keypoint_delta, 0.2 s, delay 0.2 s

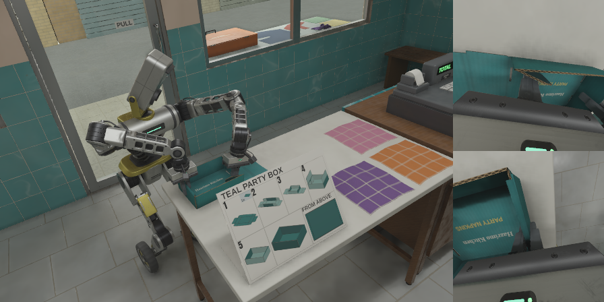R -254 853 1057, 0 100 0, -85 0 -53, 8. L -57 855 1114, -22 97 -13, -83 -26 -49, 0. Base. Camera 1732, -6 54 84, 99 10 0

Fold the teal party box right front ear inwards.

R500506499495500499502500503 L500501484500499499500500499 B500500500
